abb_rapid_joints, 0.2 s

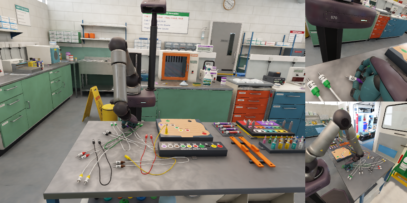R joints 15 49 12 105 3 70 -132, 326 -17 -3, -31 -25 -92, -69 72 4, 0, tips 18 36 105, 20 57 107, 7 44 65, -10 41 58, -21 40 53. Torso joints 700. Base. Camera 1384 43 506, -95 9 -30, 7 100 5
MoveAbsJ [15.1,48.6,12.0,105.4,2.6,70.0,-131.8], vmax, fine, tool0;
g_MoveTo 0.0;
Set_thumb [17.6,36.0,105.5];
Set_index [19.6,57.0,107.5];
Set_middle [6.6,43.6,65.2];
Set_ring [-9.8,41.0,58.3];
Set_little [-21.4,40.4,52.9];
Set_torso [699.8];
Set_base [0.0,0.0,0.0];

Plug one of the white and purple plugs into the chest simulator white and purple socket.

MoveAbsJ [14.8,48.8,11.9,105.3,2.5,69.7,-131.4], vmax, fine, tool0;
Set_thumb [19.1,44.9,101.0];
Set_index [20.5,48.7,102.6];
Set_middle [6.6,44.1,64.0];
Set_ring [-9.9,41.6,57.1];
Set_little [-21.2,40.9,51.9];
Set_base [0.0,-0.1,0.0];
